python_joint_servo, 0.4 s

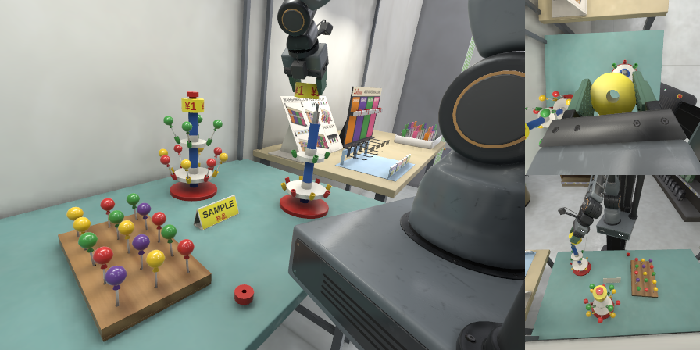R joints -4 10 113 -50 48 -84, 516 -73 354, 34 -55 -76, -86 -51 -1, 59. Torso joints 536. Base. Camera -72 400 365, 81 -49 -34, -49 -87 7
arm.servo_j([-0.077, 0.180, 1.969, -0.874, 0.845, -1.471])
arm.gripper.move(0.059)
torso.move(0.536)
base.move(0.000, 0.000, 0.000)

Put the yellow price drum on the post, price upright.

arm.servo_j([0.022, 0.195, 1.987, -0.908, 0.766, -1.510])
arm.gripper.move(0.049)
